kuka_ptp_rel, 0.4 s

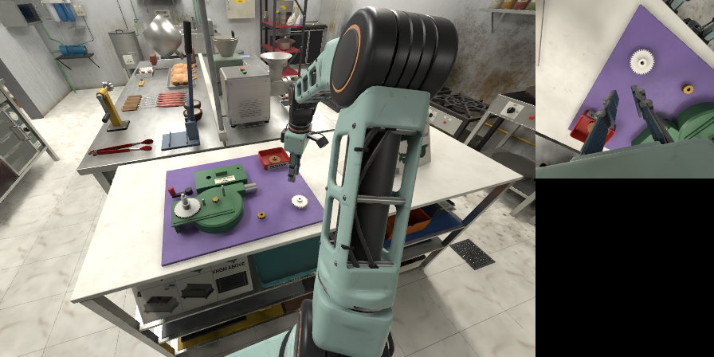R joints 30 26 15 96 -8 56 -61, 521 -162 101, 5 -2 -100, -76 65 -5, 31. Torso joints 305. Base. Camera -1 109 589, 71 -24 -66, -31 -95 0

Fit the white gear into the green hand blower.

PTP_REL {A1 3.34, A2 -4.68, A3 -0.44, A4 12.09, A5 1.38, A6 -5.89, A7 -3.25}
